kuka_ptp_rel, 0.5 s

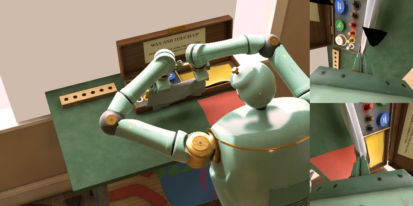R joints 136 -8 -88 80 144 -131 47, 512 76 967, 31 -21 -93, 95 0 32, 2. L joints 122 57 -71 122 143 -135 23, 514 261 968, 32 6 -95, -95 1 -32, 2. Torso joints 130. Base. Camera -755 707 2272, 66 -23 -72, -34 -94 -2

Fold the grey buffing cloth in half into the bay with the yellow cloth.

R: PTP_REL {A1 -0.71, A2 -9.92, A3 -0.22, A4 -13.22, A5 -1.33, A6 -0.05, A7 -3.10}
R: GRIP(0.0)
L: PTP_REL {A1 -3.67, A2 7.58, A3 2.98, A4 -0.90, A5 -1.63, A6 0.54, A7 -8.84}
L: GRIP(0.0)
